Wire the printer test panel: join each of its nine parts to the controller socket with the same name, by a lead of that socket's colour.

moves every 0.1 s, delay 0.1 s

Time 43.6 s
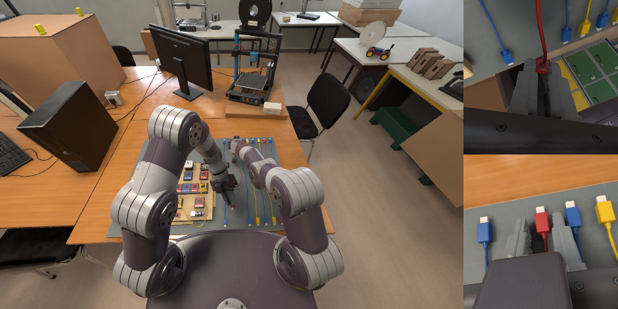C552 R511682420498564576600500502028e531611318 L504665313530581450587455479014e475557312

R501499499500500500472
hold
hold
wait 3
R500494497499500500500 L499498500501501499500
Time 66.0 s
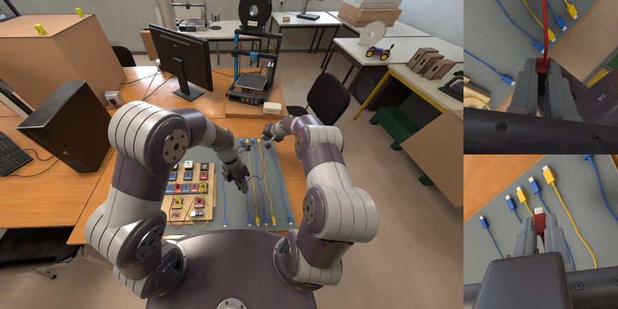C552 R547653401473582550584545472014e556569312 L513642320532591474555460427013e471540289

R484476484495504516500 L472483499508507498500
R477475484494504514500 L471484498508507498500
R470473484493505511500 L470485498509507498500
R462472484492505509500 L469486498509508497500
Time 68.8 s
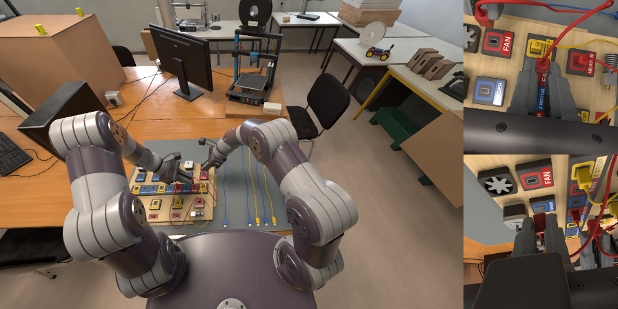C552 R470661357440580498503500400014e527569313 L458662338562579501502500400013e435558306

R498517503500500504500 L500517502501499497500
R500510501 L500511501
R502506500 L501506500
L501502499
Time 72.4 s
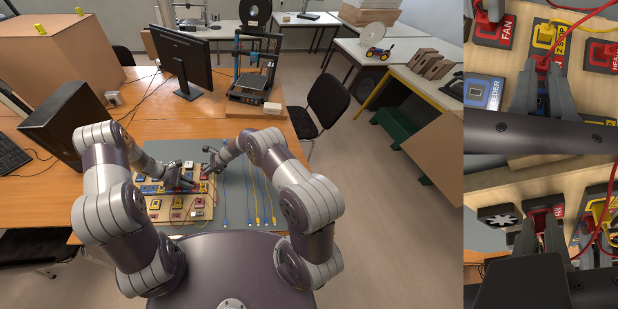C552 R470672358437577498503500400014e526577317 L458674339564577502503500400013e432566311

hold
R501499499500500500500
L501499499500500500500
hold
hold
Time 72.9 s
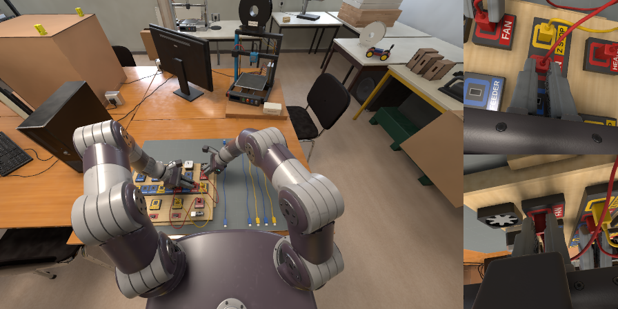C552 R470672359437577498503500400014e526577317 L458674339564577502503500400013e432566311

hold
R501499499500500500510 L501499499500500500510
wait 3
R501498499 L500498499
R502492499 L499492499
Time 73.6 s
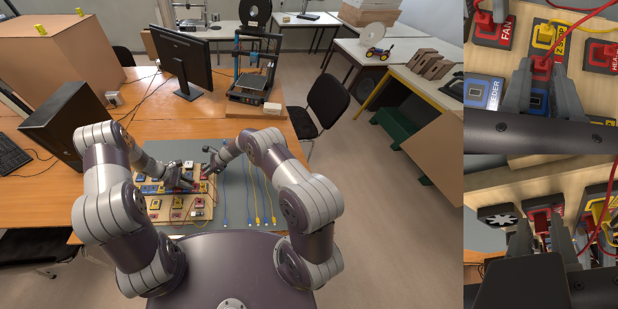C552 R470672359437577498503500400024e526577317 L458674339564577502503500400023e432566311

R504485500501500499500 L498484499500500502500
R508478501502499496500 L497475497500499504500
R512476503502497494500 L497470493499497505500
R515477507504494493500 L499468488497493507500
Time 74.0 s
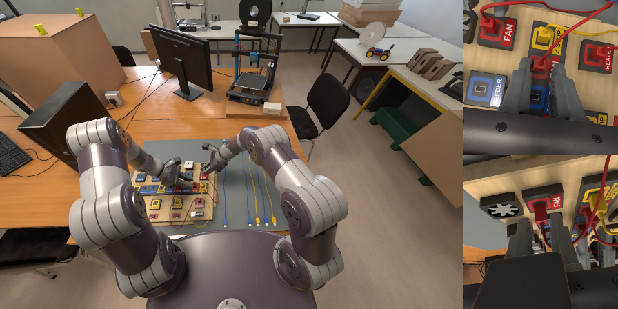C552 R472666359440580498504501400024e527570315 L457666339561579503504500400023e435558305

R518482511506492492500 L503470484496489508500
R520489515509490492500 L507474480495486508500
R522495517510488492503 L510478476494485507503
R522498519511488492500 L512481474493484506500
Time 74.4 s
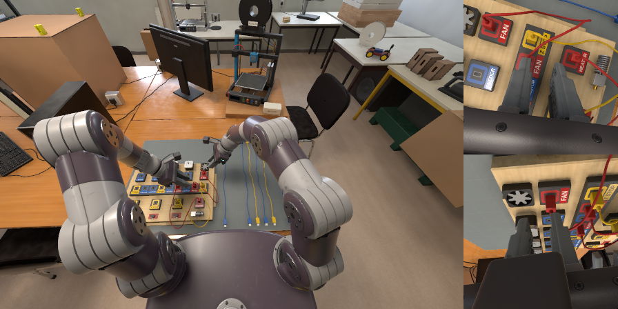C552 R479660364449586500517510402024e529567315 L458655332551586508521496402025e442545292

R522499520512488492500 L513482475492484506500
R521500520513488493500 L512486477489486505500
R521501520513487494500 L512490479487487503500
R519502520512488494500 L513496482484489500500
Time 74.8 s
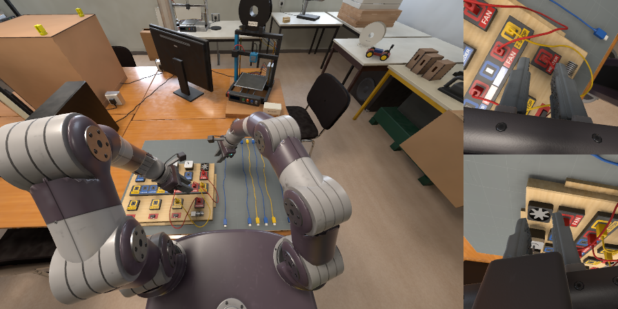C552 R488660373458590507536524410027e531567317 L462648323542590507542487410026e449538281

R517503520511488493500 L513499484482490497500
R514504520510487493500 L513501486481492496500
R512506520509487492500 L513501487482493495500
R511507520509487491500 L513501486482493494500
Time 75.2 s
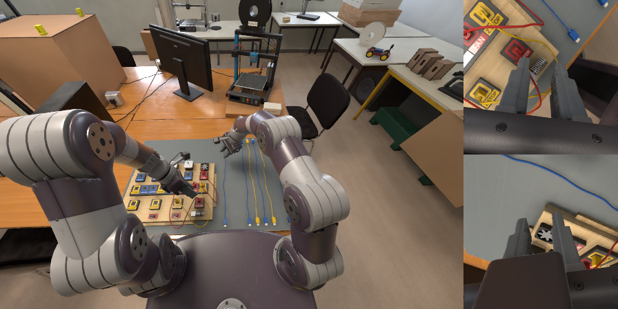C552 R495662382464593513554532422027e532570320 L467648316545589490553464423026e449539286

R509508521509487491500 L513500487482493493500
R508508521509486491500 L514500487482493493500
R508508521509486490500 L514500487483494492500
R508507520508487490500 L514499487484494491500
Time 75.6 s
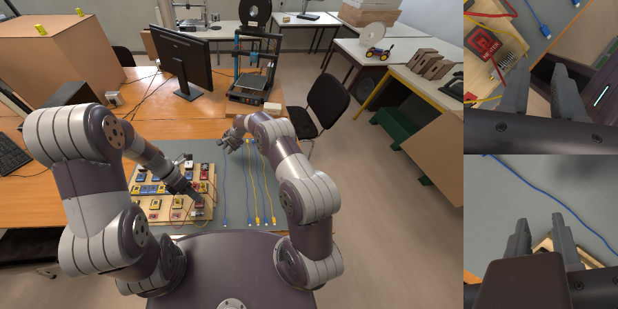C552 R499665391474595519573532439027e531575324 L473648311554579473556441441026e448543294

R507506520508487491500 L513499488485494490500
R507505521507487490500 L514499488485495489500
R507504521507487490500 L514499488486495489500
R508504521507487489500 L514498488486495488500
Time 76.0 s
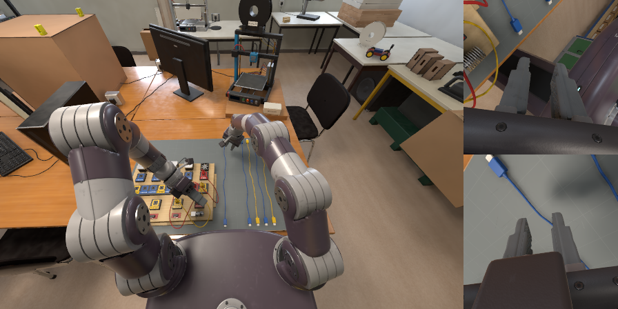C552 R502668400483596524587526458027e529581328 L478648306567563461550423461026e445549303

R508504521507487489500 L513498489488496488500
R507503522507486489500 L513499490489496488500
R507503522508486489500 L513500490490496489500
R507503522509486490500 L512503492494496494500
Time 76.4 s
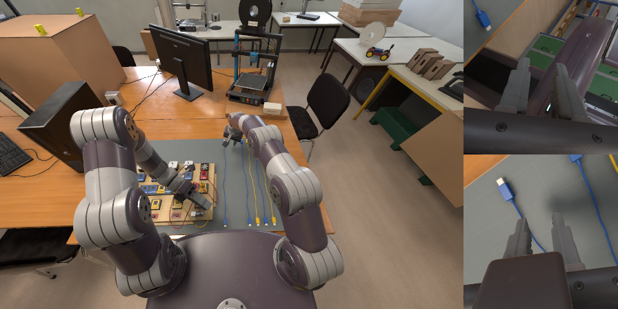C552 R505670409493595531596515478027e528588331 L484648302579543457538410479026e442557310

R506502521509487491500 L510506495497497501500
R506501519508488492500 L509509497501497508500
R505501516508489494500 L508511500503497513500
R504501511506492496500 L507513500503498517500
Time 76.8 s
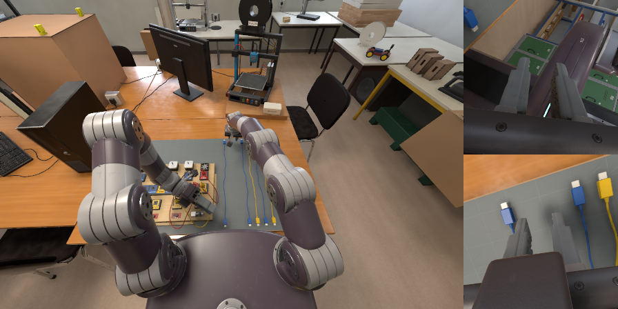C552 R507671418498591541600503497027e528593333 L488651300579545459542411483026e445556309

R503500506504495497500 L507514501503498519500
R501499503 L506513502503497519500
L506513501502497519500
L506513501501497519500
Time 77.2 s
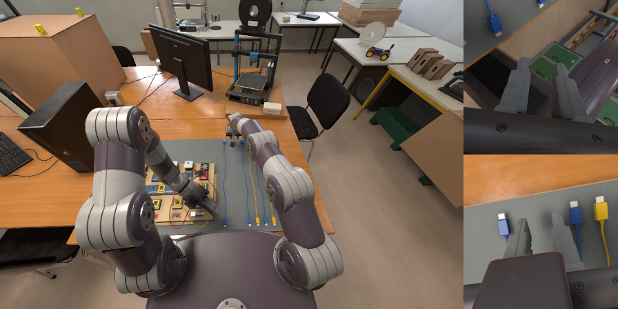C552 R508672421499589545600500504027e528595333 L490657301566566464564426482026e454551305

L506513501500496519500
L505512501500496519500
L505512500499496519500
L505512500498495519500
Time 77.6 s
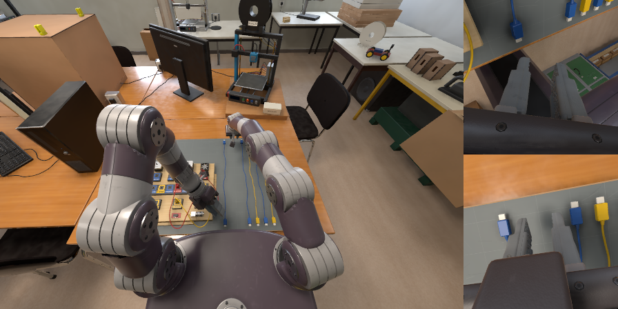C552 R508672421499589545600500503027e528595333 L492663302547582466583446485026e463549302

L505512500497495519500
L505512499496495519500
L505511499496494518500
L505512499495494518500
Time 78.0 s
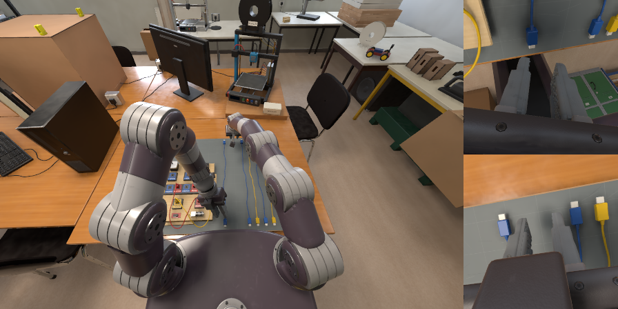C552 R508672421499589545600500503027e528595333 L494668302525590465595471493026e474550304

L504513498494494517500
L503513498494495514500
L502513498494496510500
L501511498496498506500
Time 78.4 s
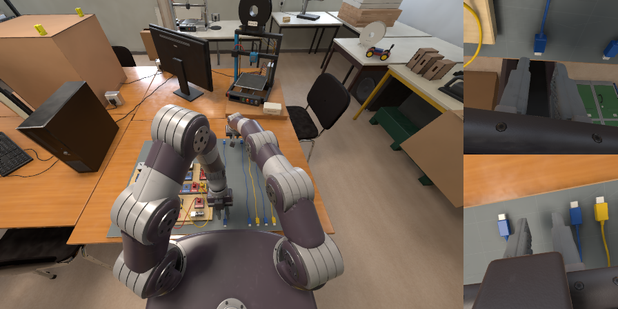C552 R508672421498589545600500503027e527595333 L496673302507591459600493502026e482556308

L500508498497499503500
hold
hold
hold
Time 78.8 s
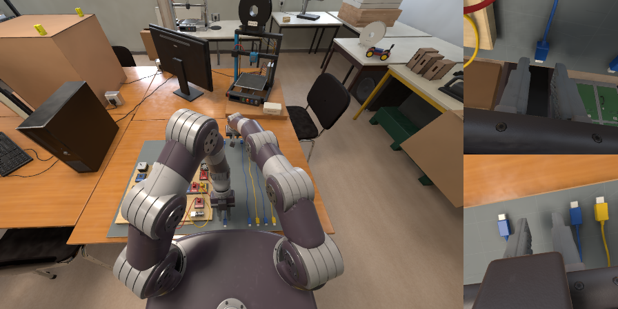C552 R508672420498589545600500503027e527595333 L496676301504589455600497503026e484558310

hold
L500500499
R501499499
L499500499
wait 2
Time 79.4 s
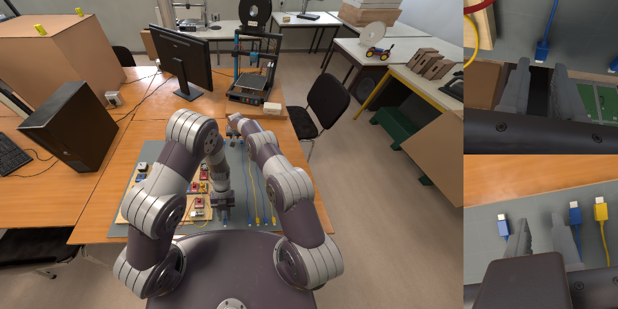C552 R508672421498589545600500503027e528595333 L496677301504589455600497503026e483558310

hold
L500500499498501500500
L500501499496501500500
L500503499492500500500
L501505498489500500500
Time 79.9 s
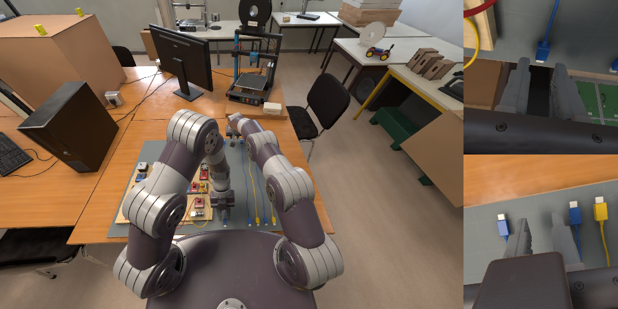C552 R508672421498589545600500503027e528595333 L496677301504587452600497503026e484561312

L501507498485501501500
L500508498484501501500
L500508498485501501500
L500507498487500500500
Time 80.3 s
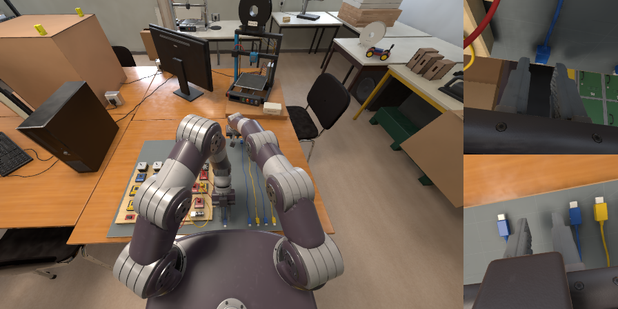C552 R508672420498589545600500503027e528594333 L496680301502575434600499502026e485572320

L500506499490500500500
L500506499493500500500
L500504499495500500500
L500502499
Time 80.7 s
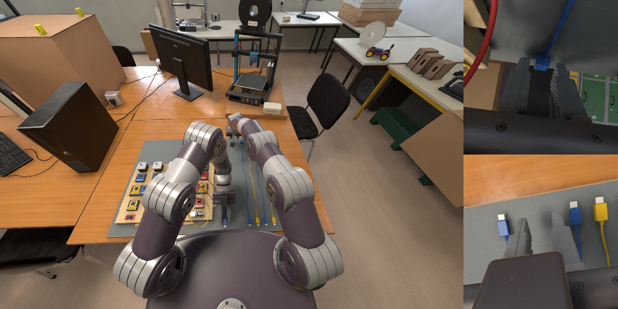C552 R508672420498589545600500503027e528594333 L496683301502565424600500502026e485580324

hold
L500500499
L500500499500500500473
hold
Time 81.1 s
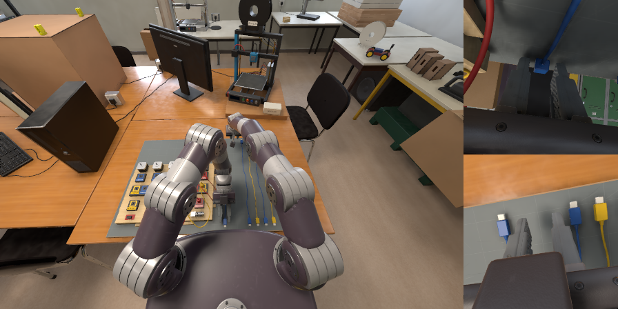C552 R508672420498589545600500503027e528594333 L496683301502564423600500502021e485581325

hold
hold
L500499500
L500494502502500499500
L500488504504500497500
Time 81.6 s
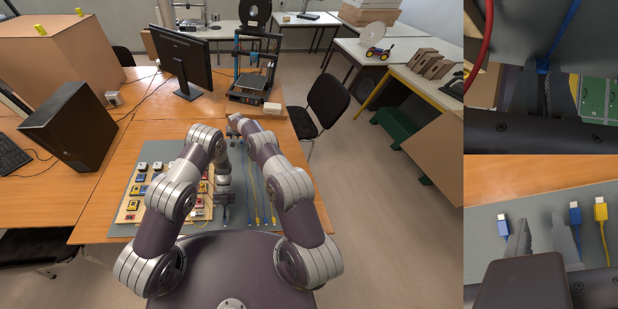C552 R508672420498589545600500503027e528594333 L496683301502565424600499502014e485580324

L501481506506500495500
L501477508509501492500
L502475509512502490500
L502476508513502488500
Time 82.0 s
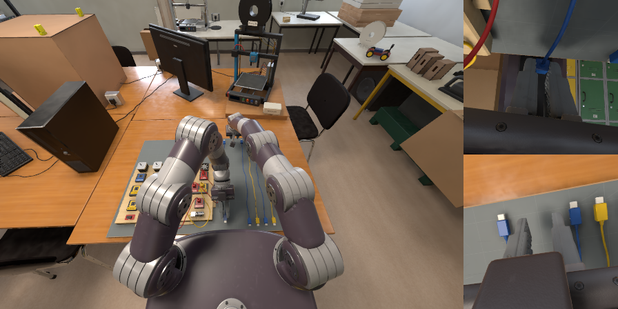C552 R508672420498589545600500503027e528594333 L496674305509574433599488500014e481567319

L503479506513503487500
L503482506513502486500
L504483505513502485500
L504483505513501485500
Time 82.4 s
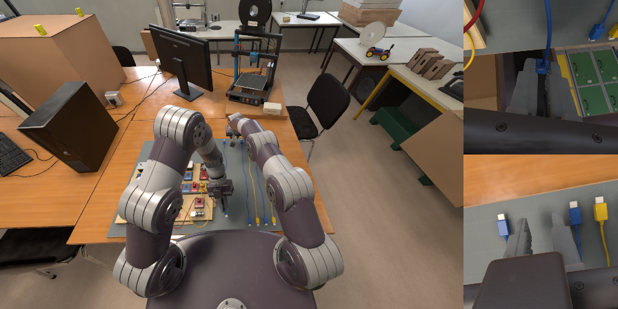C552 R508672420498589545600500503027e528595333 L498666307523582447595469493014e475556312

R496498498 L502483505512501486500
R492498498499500500500 L499483505511501487500
R484498498498500500500 L493485506511504489500
R478499497498500500500 L486487508511506492500
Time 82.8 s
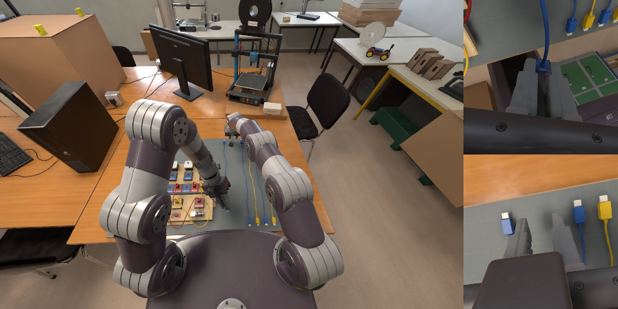C552 R505671420498590543600500503027e526596333 L497660310537584460587453484014e468548305

R474501497498500500500 L480490509511509495500
R474503498 L476492509511511497500
R479506499501500500500 L474493510511512498500
R486508499503500500500 L475494510510511499500
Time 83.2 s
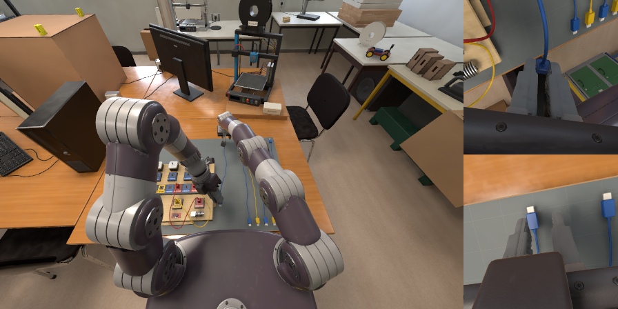C552 R495673420499591542600500503027e520603333 L488656314538587468580452464014e462544301

R494507499503500500500 L480495508508509499500
R498505499503500501500 L487497505505506499500
R500502499 L494498502503503500500
L498499500
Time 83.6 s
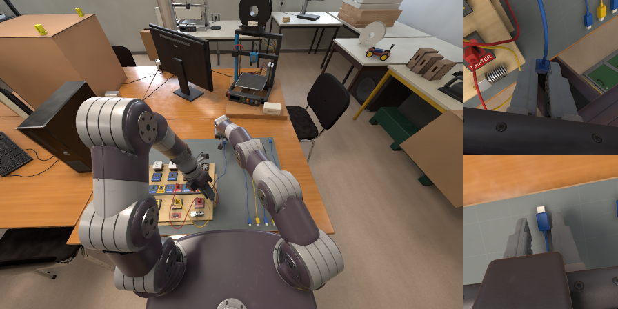C552 R493676420498589545600500503027e519604332 L482655317537589472575454453014e458543299

R501499499
hold
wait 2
R501500499502500500500
R501501499504500500500
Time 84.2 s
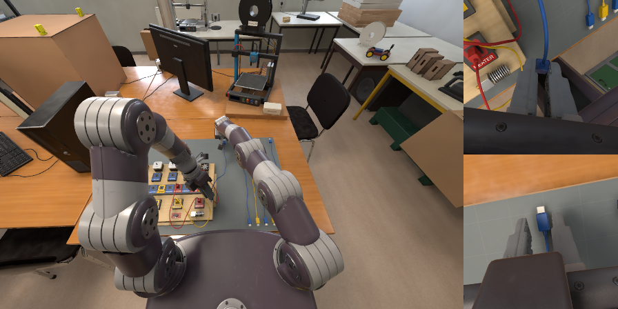C552 R493676420498589546600500503027e520603332 L482655317537589472575454453014e458543299

R501502499508500500500
R501504499511501500500
R500506499514501500500
R500507498516500500500
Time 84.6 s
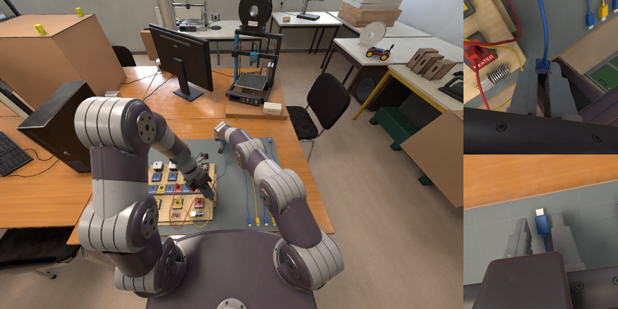C552 R493678420499581559600500502027e519601329 L482655317537589472575454453014e458543299

R500507498515500501500
R499506498514500501500
R500505498511500500500
R501505498508500500500
